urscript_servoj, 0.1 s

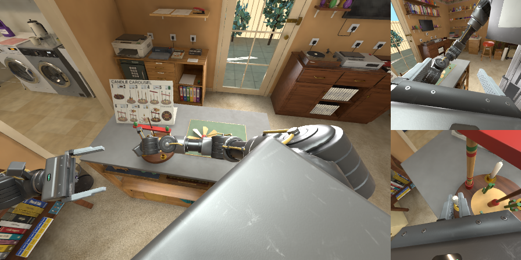R joints 33 17 -54 87 -9 -60 -122, 640 -92 95, 70 12 -71, 17 -99 0, 13. L joints 60 43 -70 106 -34 45 -142, 427 54 369, -37 -93 -7, -88 37 -29, 110. Torso joints 924. Base. Head -39 50. Camera 110 -49 756, 50 -41 -76, -64 -77 0
servoj([0.5839, 0.3013, -0.9496, 1.5162, -0.1650, -1.0529, -2.1287]) # right
rq_move(225) # right
servoj([1.0534, 0.7441, -1.2258, 1.8442, -0.5865, 0.7804, -2.4712]) # left
rq_move(0) # left
set_torso([0.924])
set_base([0.000, 0.000, 0.0000])
set_head([-0.6889, 0.8703])

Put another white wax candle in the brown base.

servoj([0.5844, 0.3011, -0.9551, 1.5100, -0.1593, -1.0472, -2.1293]) # right
rq_move(236) # right
set_base([0.000, 0.000, -0.0002])
